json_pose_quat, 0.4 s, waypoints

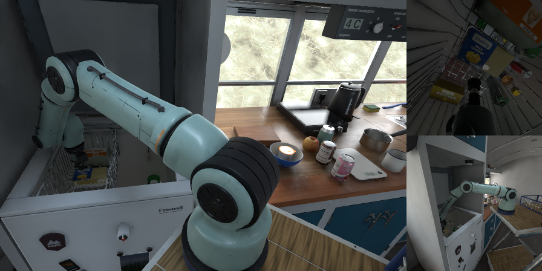R 930 -148 780, 1 -4 -100, 0 -100 4, 40. Camera 172 217 1423, 42 -73 -53, -84 -53 7
{"arm": {"position": [0.930, -0.148, 0.780], "rotation": [0.019, 1.000, 0.002, 0.007], "gripper": 0.040}}

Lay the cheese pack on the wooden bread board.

{"arm": {"position": [0.942, -0.159, 0.760], "rotation": [0.018, 1.000, 0.002, 0.010]}}
